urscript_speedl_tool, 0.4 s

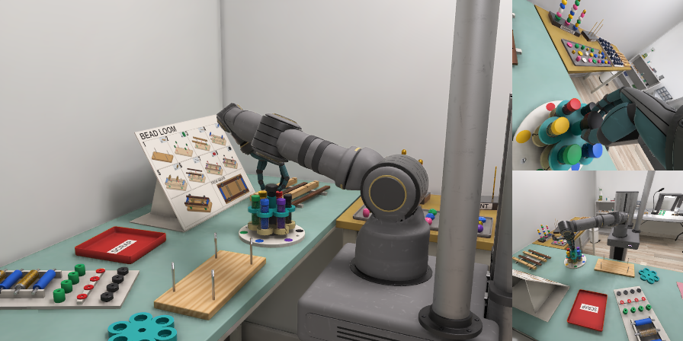R 39 361 1322, -1 100 0, 100 1 -7, 32, tips 13 16 105, 18 60 106, 3 61 106. Base. Camera 501, 0 23 97, 100 1 0

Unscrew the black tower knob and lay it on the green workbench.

speedl(in_tool([-0.002, -0.003, -0.001, 0.01, 0.01, -1.79]), a=5)
rq_move(211)
set_thumb([0.003, 0.046, -0.010])
set_index([-0.002, -0.029, -0.008])
set_middle([0.002, -0.014, -0.005])
set_base([0.000, 0.000, 0.000])
